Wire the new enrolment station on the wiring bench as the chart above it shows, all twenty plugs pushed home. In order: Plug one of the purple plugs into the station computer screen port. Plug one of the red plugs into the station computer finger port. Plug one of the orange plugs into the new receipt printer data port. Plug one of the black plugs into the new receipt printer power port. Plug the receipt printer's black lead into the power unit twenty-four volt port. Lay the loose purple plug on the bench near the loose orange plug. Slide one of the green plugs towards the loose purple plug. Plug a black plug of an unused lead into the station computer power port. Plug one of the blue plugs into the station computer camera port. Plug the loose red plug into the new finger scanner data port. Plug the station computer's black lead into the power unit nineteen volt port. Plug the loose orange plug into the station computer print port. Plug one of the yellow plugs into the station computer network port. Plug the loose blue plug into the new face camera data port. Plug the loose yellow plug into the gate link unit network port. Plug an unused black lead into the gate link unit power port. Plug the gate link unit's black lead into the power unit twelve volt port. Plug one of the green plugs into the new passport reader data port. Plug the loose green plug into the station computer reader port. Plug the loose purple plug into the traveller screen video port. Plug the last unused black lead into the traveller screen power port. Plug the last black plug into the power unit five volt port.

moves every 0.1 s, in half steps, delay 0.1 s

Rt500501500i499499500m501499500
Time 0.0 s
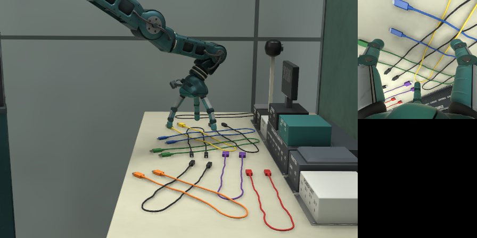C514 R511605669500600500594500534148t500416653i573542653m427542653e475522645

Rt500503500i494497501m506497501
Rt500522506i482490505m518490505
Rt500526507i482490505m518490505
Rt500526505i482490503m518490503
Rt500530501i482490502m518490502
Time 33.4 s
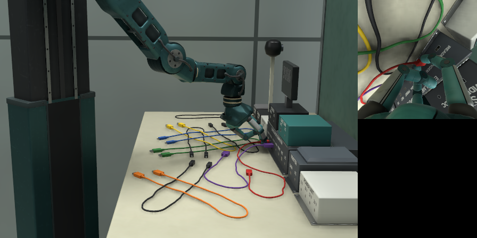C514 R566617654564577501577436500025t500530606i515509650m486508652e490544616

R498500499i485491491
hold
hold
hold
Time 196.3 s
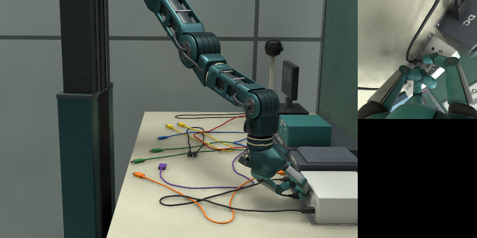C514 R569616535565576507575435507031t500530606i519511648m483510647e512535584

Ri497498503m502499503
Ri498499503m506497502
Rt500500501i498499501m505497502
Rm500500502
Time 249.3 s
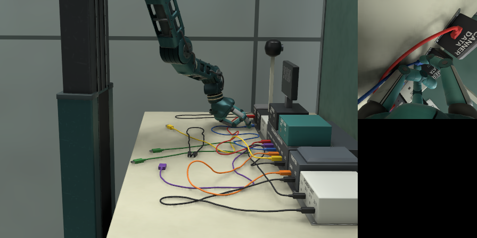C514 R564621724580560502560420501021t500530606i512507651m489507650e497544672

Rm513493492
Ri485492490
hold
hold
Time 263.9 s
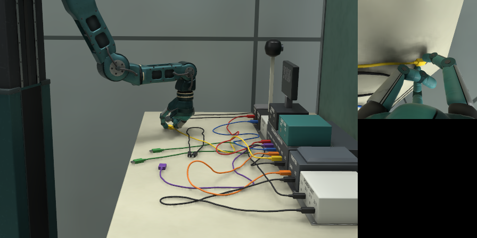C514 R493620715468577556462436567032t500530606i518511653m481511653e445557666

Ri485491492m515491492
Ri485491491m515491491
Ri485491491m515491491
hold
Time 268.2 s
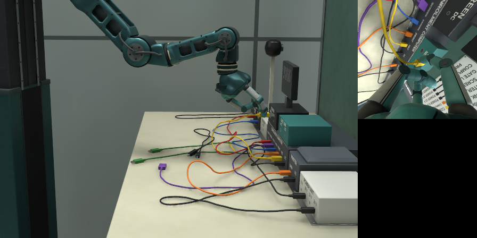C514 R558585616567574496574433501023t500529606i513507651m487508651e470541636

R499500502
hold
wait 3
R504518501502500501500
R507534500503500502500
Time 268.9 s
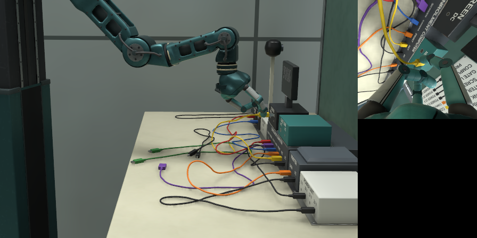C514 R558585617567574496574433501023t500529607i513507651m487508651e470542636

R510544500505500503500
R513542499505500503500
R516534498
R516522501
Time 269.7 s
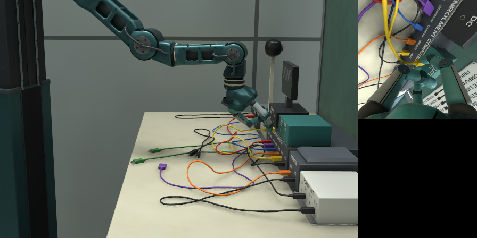C514 R563596617565576498576435499023t500530606i513507651m487508651e475536634

R514500500
R516500501
R519500501
R523498501
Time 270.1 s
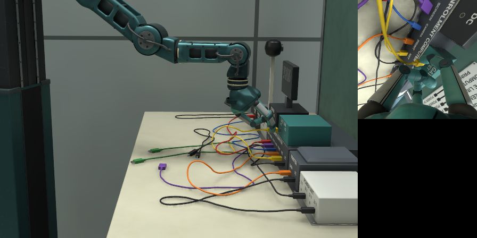C514 R566596617565576498576435499023t500529606i512507651m487508651e479532634

R520500499
R520498499
R520500499
R521500502
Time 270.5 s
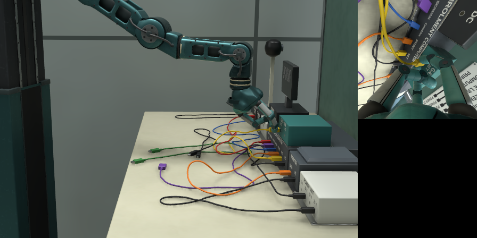C514 R567596617564577499577436499023t500530606i512507650m487507650e482528633

R519502501
R513500499
R507498500t500500498
R502498501t500499497
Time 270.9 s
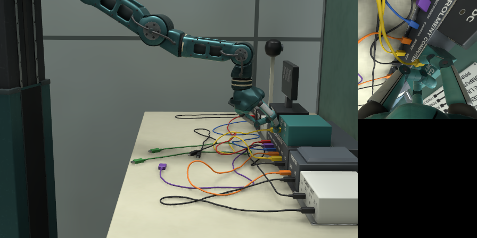C514 R568597617564576498576435499023t500529607i512507650m487508650e483526633

R502498501
hold
hold
hold
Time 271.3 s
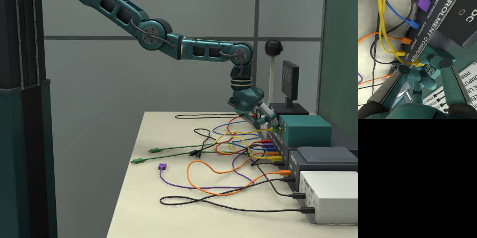C514 R568596617565576498576435499022t500529603i512507650m487508651e481529634

Rt500501502i503502499m497501499
Ri507504499m493504499
Rt500501503i507504499m493504499
Ri508505499m493504498
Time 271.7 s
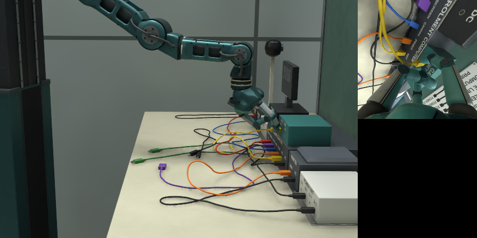C514 R568596617565576498576435499026t500529605i514508650m484509650e481529634

Rt500500498i502501501m498501501
Rt500499497i499499502m502499502
Ri496498502m505497502
Ri497498502m503498502
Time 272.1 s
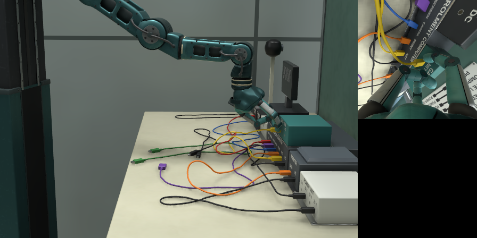C514 R568596617565576498576435499034t500529604i520512650m479512650e481528634

Rm502499501
Rt500500501
Rt500501502
Rt500501502
R498498499t500501502
R497490501
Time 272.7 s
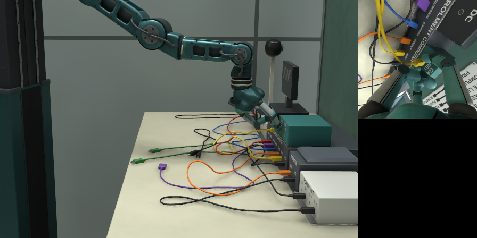C514 R568596617565576498576435499030t500529606i517510652m483510652e481528634

R493480500500502500500
R479474498499510502500
R463472497501520503500
R443484498501538506500
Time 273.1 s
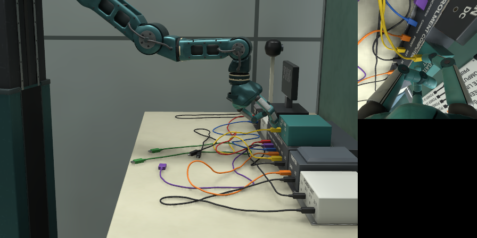C514 R565592616564577495576436496030t500530606i517510652m483510652e479532634

R431496499503554507500
R430506503503564507500
R435508507504566508500
R443510509504564508500
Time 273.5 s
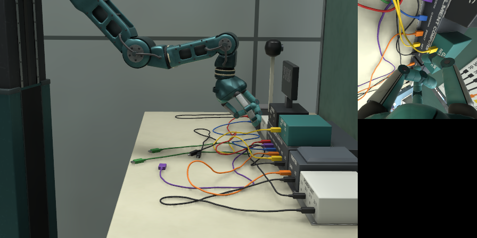C514 R552591616555579474572439466030t500530606i517510652m483510652e470543638

R448512508505564506500
R455514513504564505500
R458514515505564503500
R460516519505564503500
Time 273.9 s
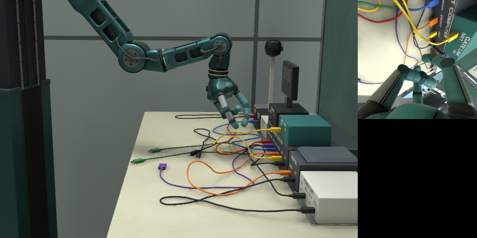C514 R541594618535582455551443436030t500530606i517510652m483510652e465547642

R462518520505566503500
R467518521506566502500
R467520521506564502500
R467520521507564500500
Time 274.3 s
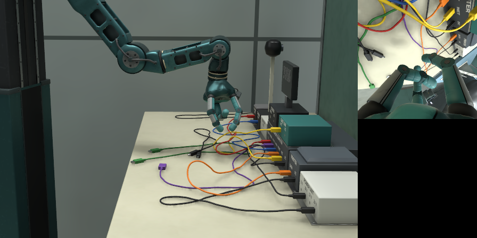C514 R533597621511585448518447417030t500530606i517510652m483510652e465548645

R467520521506564499500
R464522521506564499500
R464524521507564497500
R464524524507564497500
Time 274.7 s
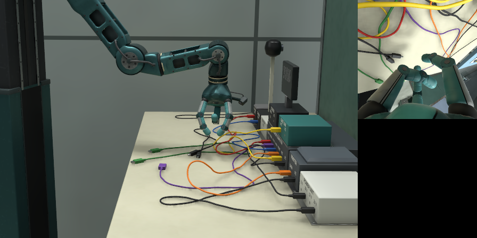C514 R525602626488587452479450416030t500530607i517510652m483510652e463549646

R465524527507562497500
R466524528507558497500
R469524527506552495500
R473522525503544495500
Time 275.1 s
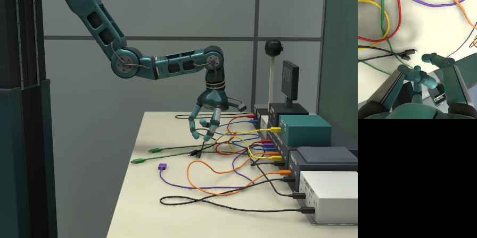C514 R518607632472589465445455430030t500530606i517510652m483510652e459551646

R478520521502536497500
R484514516502528497500
R489510512502520497500
R494506505501510498500
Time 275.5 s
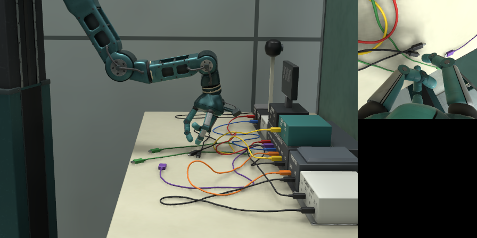C514 R513610636466591474428458445030t500530606i517510652m483510652e455554647

hold
R500500500
hold
R498502499499500502500
R490512490494498508500
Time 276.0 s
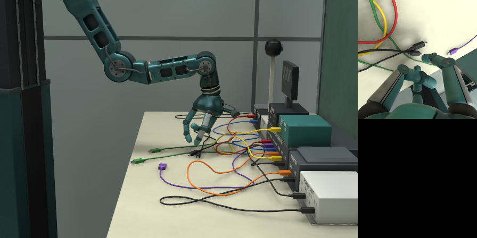C514 R513611637466591475427458447030t500530606i517510652m483510652e454555647

R484524484490496515500
R486530485492496512500
R492528490
R496526495
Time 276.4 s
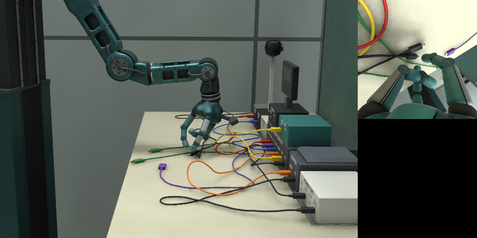C514 R510616634460587470431450448030t500530606i517510652m483510652e455554648

R498520499
R501514503
R505508503
R508504506
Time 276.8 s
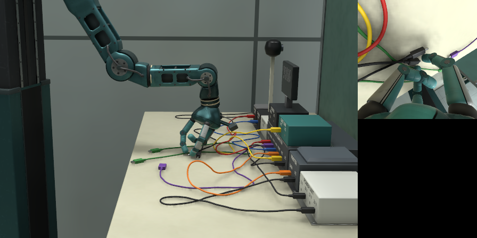C514 R510619634460587470431450448030t500530607i517510652m483510652e455554647

R512500508
R512500511
R513498509
R509500508
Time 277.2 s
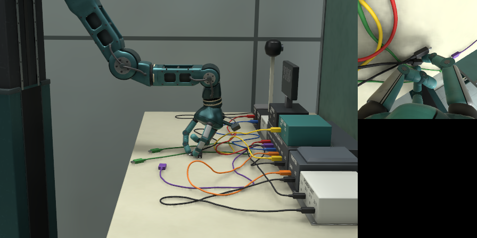C514 R512620635460587470431450448030t500530606i517510652m483510652e457553648

R508500506
R507500505
hold
R502500501
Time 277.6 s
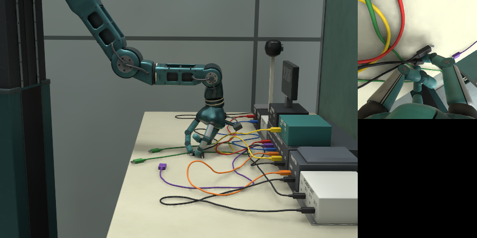C514 R514620637460587470431450448030t500530606i517510652m483510652e459552648

hold
hold
hold
hold
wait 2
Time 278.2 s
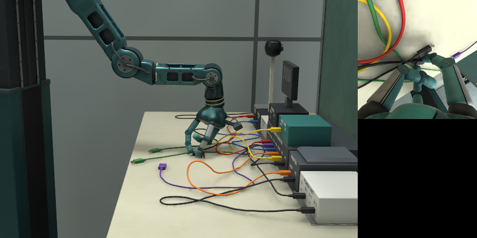C514 R514620637460587470431450448030t500530607i517510652m483510652e459552648

R501500498
hold
hold
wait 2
Ri487493495m513493495
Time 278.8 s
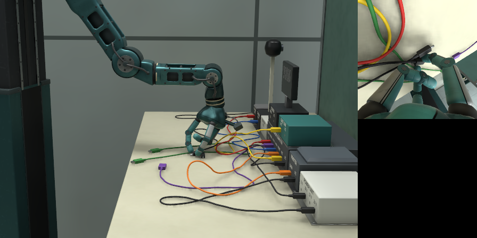C514 R514620636460587470431450448030t500530606i517510652m483510652e459551648

Ri485491492m515491492
Ri485491491m515491491
Ri485492490m515492490
hold
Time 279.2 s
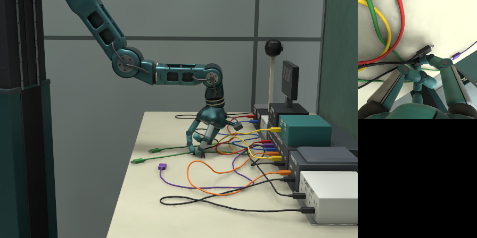C514 R514620636460587470431450448021t500530606i512507650m488507650e459551648

hold
Rt500499499
Rt500499498
Rt500499498
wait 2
R500482500
R500466500499496502500
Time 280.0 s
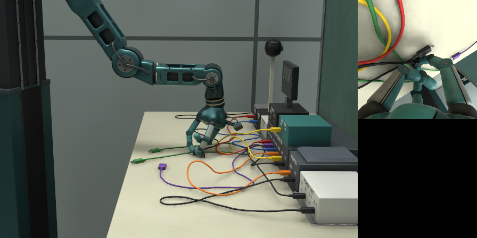C514 R514620636460587470431450448020t500529604i511507650m488507650e459551648

R500460500497482505500
R499466502495466511500
R501470503494452513500
R502476504491442513500
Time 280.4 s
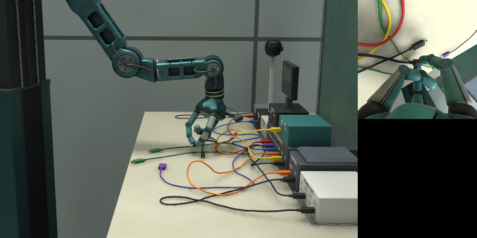C514 R514612636462584462443446439020t500529604i511507650m488507650e459551649

R502480501491438513500
R501482503489438512500
R500482500489438509500
R500484500490438508500
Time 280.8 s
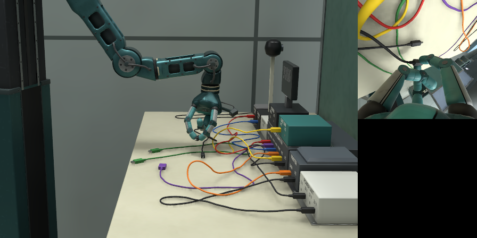C514 R515608636477578442478438425020t500529604i511507650m489507650e459552653

R501486498490440508500
R501488498489444505500
R501490498491452503500
R501492498492460502500
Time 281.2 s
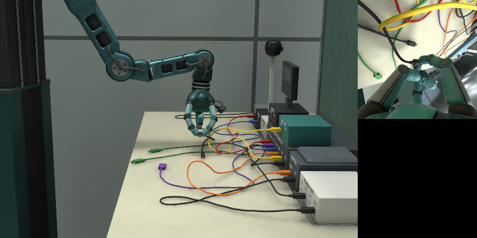C514 R515605636500573432511432427020t500529604i511507650m489507650e453555655

R503494499494468501500
R501496498497476501500
R501498498497486501500
hold
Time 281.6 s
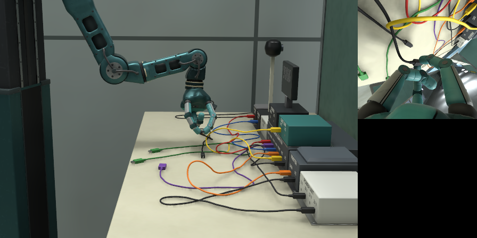C514 R516603635515571431526430434020t500529604i511507650m489507649e448558655

hold
hold
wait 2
B502500496
B509500482
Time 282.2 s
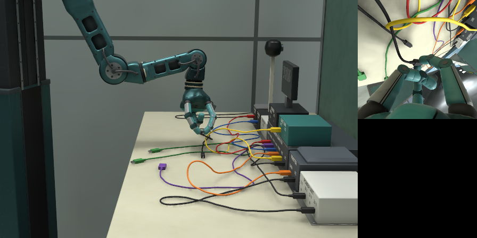C514 R516604635515570431527430434020t500529604i511507650m489507649e447558655

B518499464
B526499450
R506504495 B527499449
R503502495 B523499457
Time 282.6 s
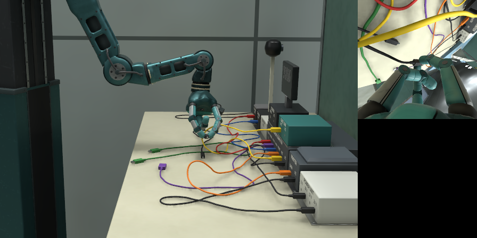C514 R520603620508570429520429432020t500529604i511507650m489507649e453558648

B513500474
hold
R492494509
hold
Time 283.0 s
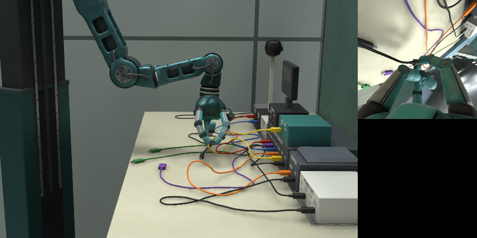C514 R522604609503571429516430431020t500529604i511507650m489507649e458558641

hold
hold
hold
hold
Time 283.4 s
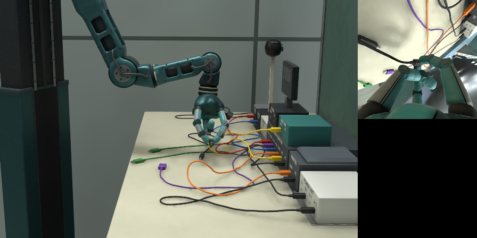C514 R522604610503570429516430431020t500529604i511507650m489507649e457558642

hold
hold
hold
hold
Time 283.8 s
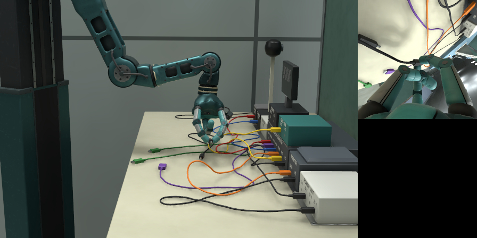C514 R522603610503570429516429431020t500529604i511507650m489507649e457558642

hold
hold
R502498497500490500500
R508496491500478500500
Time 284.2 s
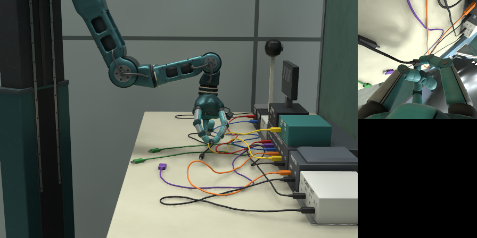C514 R522603610503570429516430431020t500529604i511507650m489507649e457558642

R515496486502464501500
R522494481502454501500
R527492478503446502500
R530490474503440502500
